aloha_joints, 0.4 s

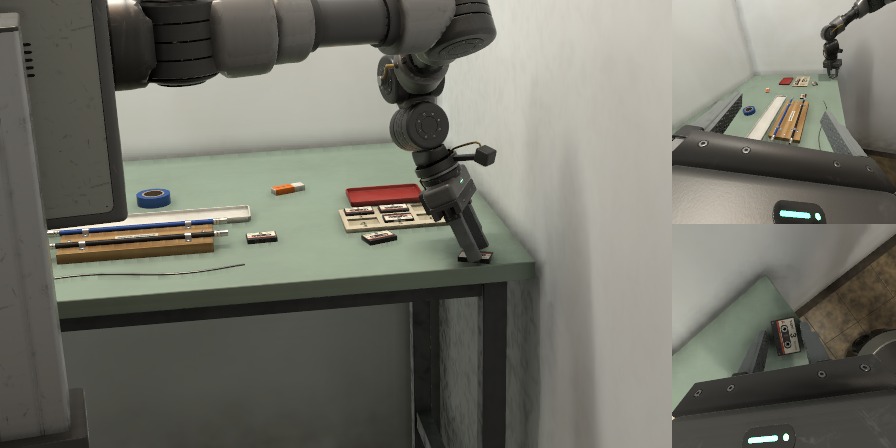R joints 90 80 -121 88 -75 -18 43, 292 -715 19, -22 -36 -91, -84 54 -1, 45. L joints 31 30 -24 112 -53 9 -147, 502 52 227, 18 -98 -7, -93 -15 -34, 110. Torso joints 784. Camera -1234 -122 631, 92 -22 -33, -25 -97 -4
[0.535, 0.524, -0.424, 1.952, -0.933, 0.151, -2.566, 1.00, 1.564, 1.403, -2.112, 1.529, -1.309, -0.316, 0.749, 0.41, 0.784]

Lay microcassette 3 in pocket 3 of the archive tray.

[0.535, 0.524, -0.424, 1.951, -0.933, 0.151, -2.566, 1.00, 1.562, 1.401, -2.112, 1.526, -1.308, -0.315, 0.747, 0.00, 0.784]
